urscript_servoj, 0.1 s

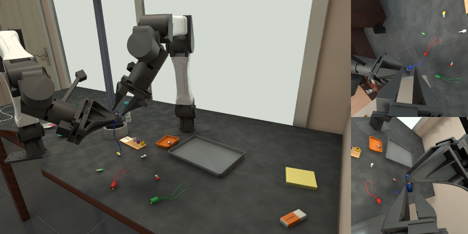R joints 26 9 100 34 40 72, 345 13 211, 1 86 -52, 48 45 75, 13. L joints 29 10 78 68 60 35, 326 31 225, 7 -60 -79, 4 80 -60, 27. Camera 947 42 444, -90 21 -38, 25 97 -5
servoj([0.4515, 0.1615, 1.7489, 0.5944, 0.6990, 1.2587]) # right
rq_move(211) # right
servoj([0.5070, 0.1824, 1.3605, 1.1817, 1.0511, 0.6022]) # left
rq_move(164) # left

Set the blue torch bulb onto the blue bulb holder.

servoj([0.4515, 0.1615, 1.7489, 0.5941, 0.6990, 1.2738]) # right
rq_move(245) # right
servoj([0.5070, 0.1818, 1.3605, 1.1809, 1.0510, 0.6157]) # left
